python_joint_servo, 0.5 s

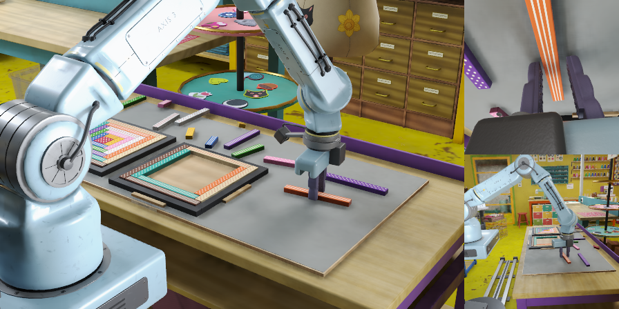R joints 4 55 -13 93 9 39 44, 604 -117 745, 0 0 -100, -99 -15 0, 25. Torso joints 475. Base. Camera -446 -706 1352, 73 55 -41, 60 -80 -1
arm.servo_j([0.064, 0.964, -0.226, 1.630, 0.161, 0.684, 0.765])
arm.gripper.move(0.025)
torso.move(0.475)
base.move(0.000, 0.000, 0.000)

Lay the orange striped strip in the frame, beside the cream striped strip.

arm.servo_j([0.064, 0.962, -0.226, 1.631, 0.160, 0.685, 0.764])
arm.gripper.move(0.000)
